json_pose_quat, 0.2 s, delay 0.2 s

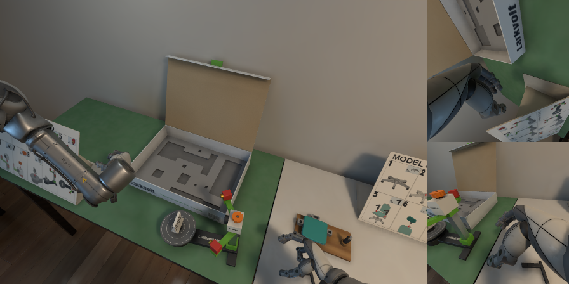R 515 -248 951, -15 65 -74, 97 25 2, 78, tips 11 4 134, 25 98 136, 7 98 136, -11 43 71. L 479 444 1016, -11 95 -29, -89 4 46, 34, tips 14 -26 134, 26 -76 135, 6 -76 135, -11 -44 71. Base. Camera 204 -160 1678, 62 33 -72, 49 -87 2
{"right": {"position": [0.515, -0.248, 0.951], "rotation": [0.277, -0.570, -0.740, -0.226], "gripper": 0.078, "thumb": [0.011, 0.004, 0.134], "index": [0.025, 0.098, 0.136], "middle": [0.007, 0.098, 0.136], "ring": [-0.011, 0.043, 0.071]}, "left": {"position": [0.479, 0.444, 1.016], "rotation": [0.273, -0.447, 0.667, 0.530], "gripper": 0.034, "thumb": [0.014, -0.026, 0.134], "index": [0.026, -0.076, 0.135], "middle": [0.006, -0.076, 0.135], "ring": [-0.011, -0.044, 0.071]}, "base": [0.000, 0.000, 0.000]}

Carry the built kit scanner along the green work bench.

{"done": true}
